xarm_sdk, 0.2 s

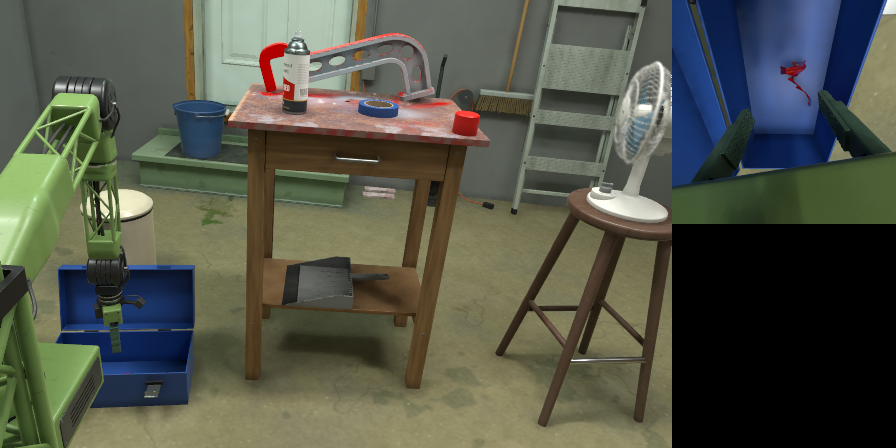R 739 80 164, 0 0 -100, -92 -39 0, 86. Base. Camera -544 -463 1203, 90 -5 -43, -2 -100 8
arm.set_servo_cartesian([739.1, 80.1, 164.4, 179.7, 0.0, -67.3])
arm.set_gripper_position(703)
base.move(0.0, 0.0, 0.0)

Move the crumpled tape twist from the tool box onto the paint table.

arm.set_servo_cartesian([738.3, 79.0, 163.5, 179.8, 0.1, -67.3])
